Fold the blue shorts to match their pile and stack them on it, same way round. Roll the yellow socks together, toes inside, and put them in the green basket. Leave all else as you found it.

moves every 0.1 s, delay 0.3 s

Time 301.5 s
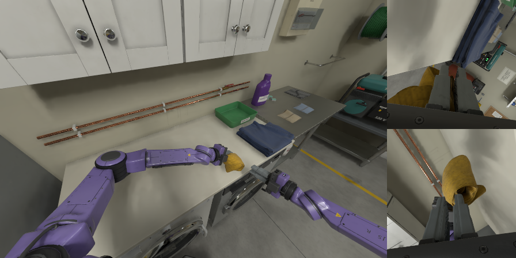C540 R566630335440521577487593465012e632582224 L549639362574551544530417547011e429597316 E511540

B500500496
B500500495
B500500493
B500500492
B500500490
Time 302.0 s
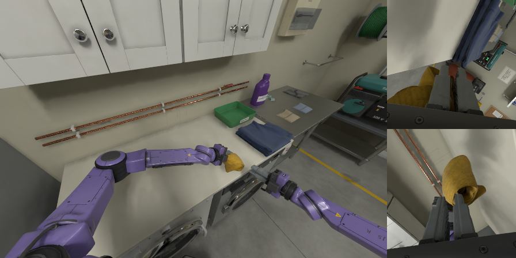C540 R566630335440521577487593465012e632582224 L549639362574551543530417547011e429597316 E511540

B500500489
B500500487
B500500485
B500500484
B500500484
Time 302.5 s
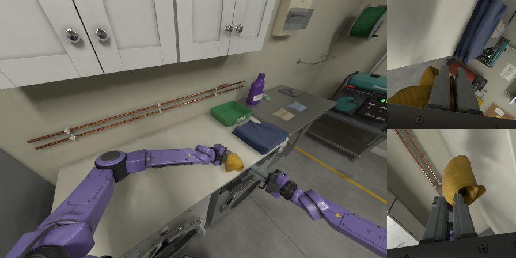C540 R566630335440521577487593465012e632582223 L549639362574551543530417547011e430597316 E511540

B500500484
B500500483
B500500481
B500500481
B500500481
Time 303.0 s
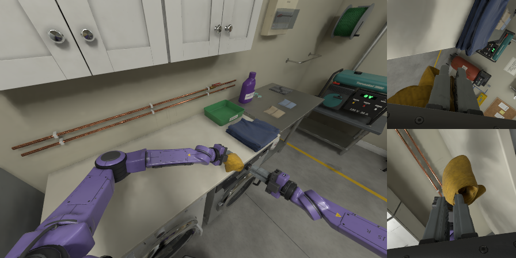C540 R566630335440521577487593465012e632582223 L549639362574551544530417547011e430597317 E511540

B500500481
B500500481
B500500482
B500500482
B500500482
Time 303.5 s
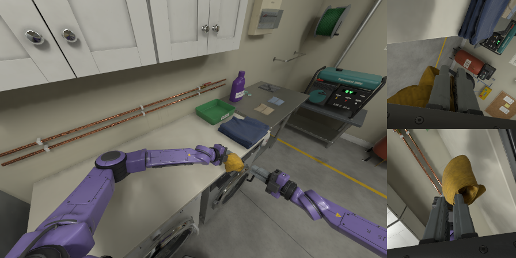C540 R566630335440521577487593465012e632582224 L549639362574551544530417547011e429597316 E511540

B500500483
B500500484
B500500485
B500500486
B500500487
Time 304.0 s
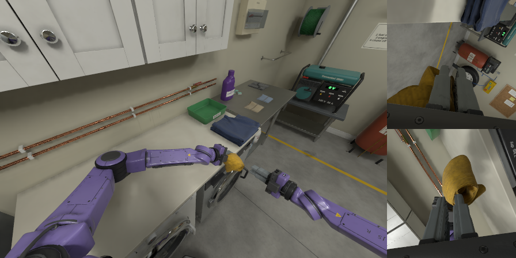C540 R566630335440521577487593465012e632582223 L549639363574551544530417547011e430597317 E511540

B500500488
B500500490
B500500492
B500500493
B500500494
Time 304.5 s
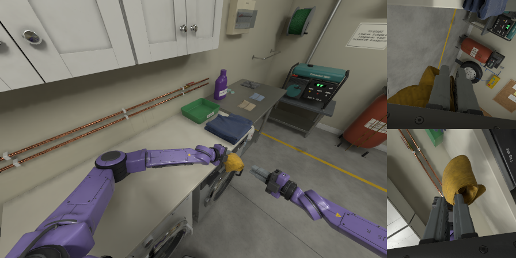C540 R566630335440521577487593465012e632582224 L549639362574551544530417547011e429597316 E511540

hold
B500500498
hold
B500500498
B500500497
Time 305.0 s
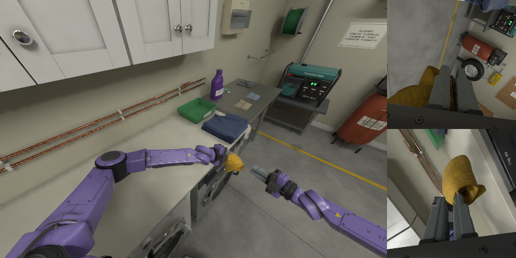C540 R566630335440521577487593465012e632582224 L549639363574551544530417547011e429597316 E511540

B500500495
B500500493
B500500492
B500500490
B500500489
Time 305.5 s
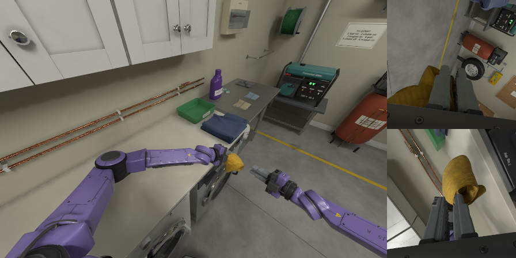C540 R566630335440521577487593465012e632582224 L549639362574551543530417547011e429597316 E511540

B500500487
B500500486
B500500485
B500500484
B500500483
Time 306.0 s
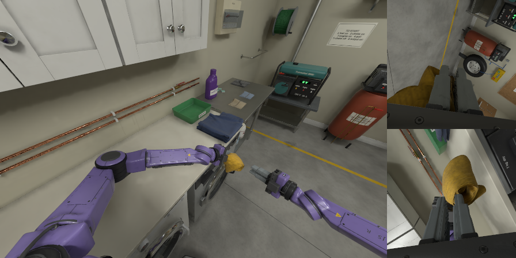C540 R566630335440521577487593465012e632582223 L549639362574551544530417547011e430597316 E511540

B500500482
B500500482
B500500482
B500500481
B500500481
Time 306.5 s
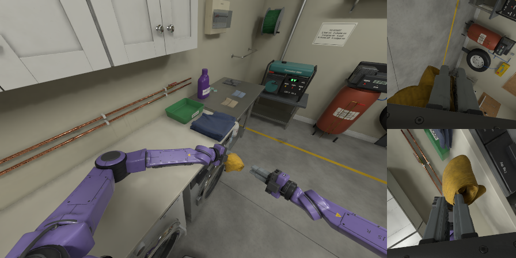C540 R566630335440521577487593465012e632582223 L549639362574551544530417547011e430597317 E511540

B500500481
B500500482
B500500482
B500500482
B500500482
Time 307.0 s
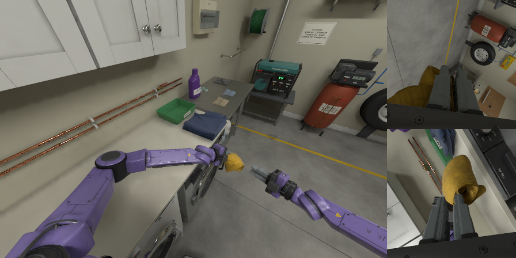C540 R566630335440521577487593465012e632582224 L549639362574551544530417547011e429597316 E511540

B500500483
B500500485
B500500486
B500500487
B500500488
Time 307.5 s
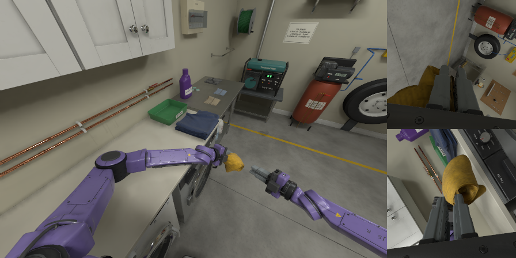C540 R566630335440521577487593465012e632582224 L549639362574551544530417547011e429597316 E511540

B500500490
B500500491
B500500493
B500500494
B500500496
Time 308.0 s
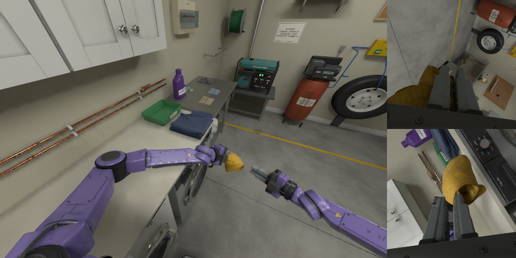C540 R566630335440521577487593465012e632582224 L549639362574551544530417547011e429597316 E511540

hold
hold
B500500499
B500500497
B500500495
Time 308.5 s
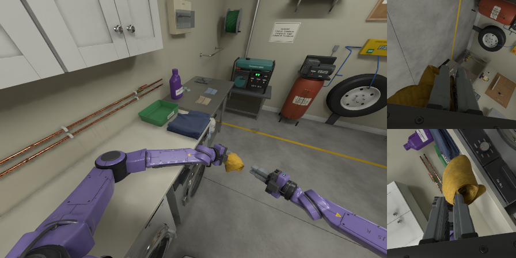C540 R566630335440521577487593465012e632582224 L549639362574551544530417547011e429597316 E511540

B500500493
B500500492
B500500491
B500500489
B500500488
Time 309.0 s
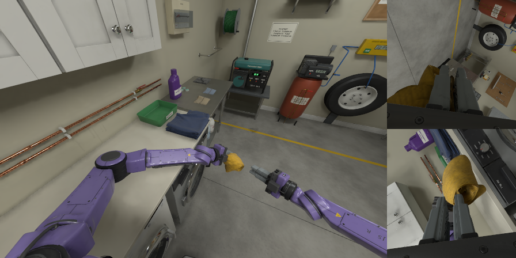C540 R566630335440521577487593465012e632582224 L549639362574551544530417547011e429597316 E511540

B500500486
B500500485
B500500484
B500500484
B500500483
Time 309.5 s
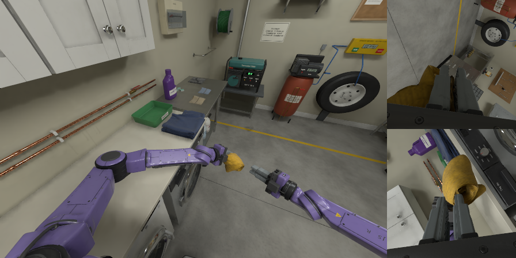C540 R566630335440521577487593465012e632582223 L549639362574551544530417547011e430597317 E511540

B500500482
B500500481
B500500481
B500500481
B500500481
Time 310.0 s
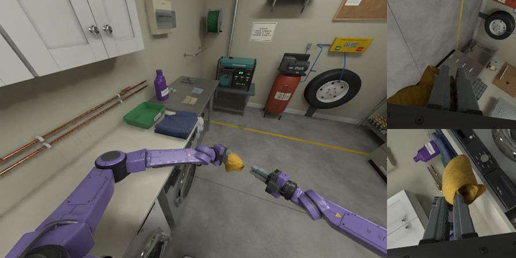C540 R566630335440521577487593465012e632582223 L549639362574551544530417547011e430597317 E511540

B500500481
B500500482
B500500482
B500500483
B500500483
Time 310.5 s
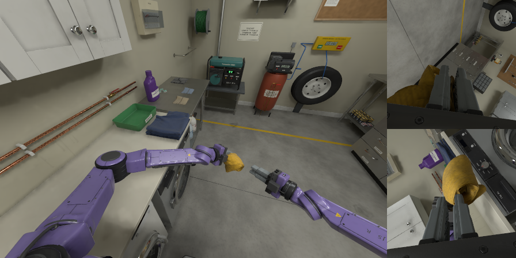C540 R566630335440521577487593465012e632582223 L549639362574551544530417547011e430597317 E511540

B500500484
B500500485
B500500486
B500500487
B500500489
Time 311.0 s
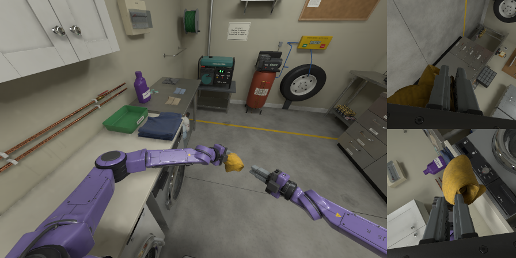C540 R566630335440521577487593465012e632582224 L549639362574551544530417547011e429597316 E511540

B500500490
B500500492
B500500493
B500500495
hold
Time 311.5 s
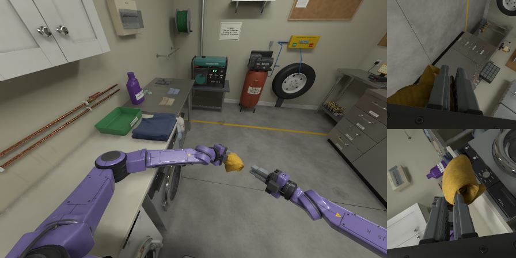C540 R566630335440521577487593465012e632582224 L549639362574551544530417547011e429597316 E511540

B500500498
B500500496
B500500490
B500500488
B501500492
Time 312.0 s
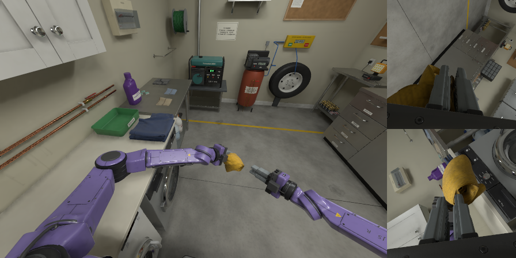C540 R566630335440521577487593465012e632582224 L549639363574551544530417547011e429597316 E511540

B505500498
B512500501
B520500501
B529500500
B537500500
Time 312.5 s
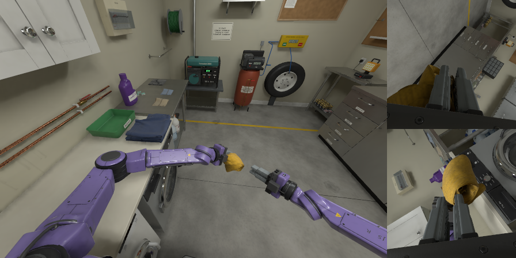C540 R566630335440521577487593465012e632582225 L549639363574551544530417547011e429597317 E511540

L501501502 B544500500
B550500500
B556500500
B561500500
B566500500
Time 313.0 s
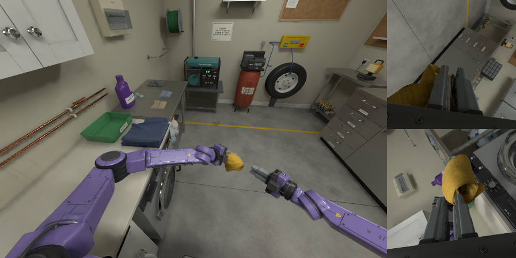C540 R566630335440521577487593465012e633582227 L549639363574551544530417547011e430597319 E511540

B570500500
B574500499
B575500499
B577500499
B577500500
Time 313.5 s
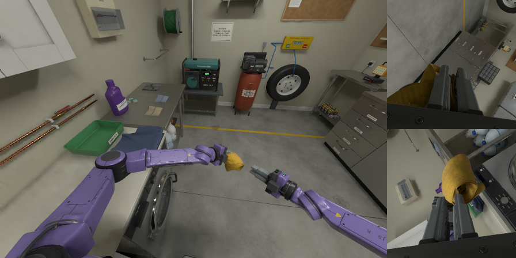C540 R566630335440521577487593465012e633582228 L549639363574551544530417547011e430597320 E511540

B577500500
B575500500
B573500500
B570500500
B566500500
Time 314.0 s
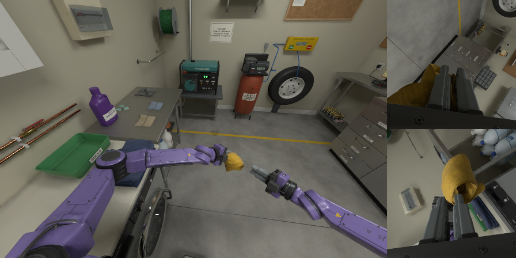C540 R566630335440521577487593465012e633582228 L549639363574552543530417547011e430597320 E511540

B561500500
B556500500
B550500500
B543500499
B536500499
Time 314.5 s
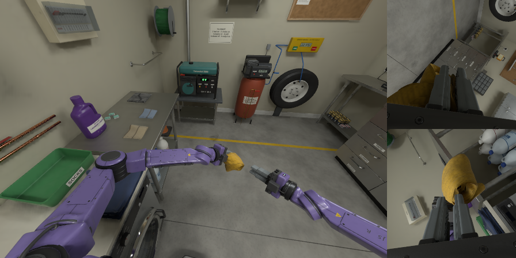C540 R566631334440521577487593464012e633582226 L549640362574552543530417547011e430597318 E511540

B529500500
B521500500
B512500500
hold
hold
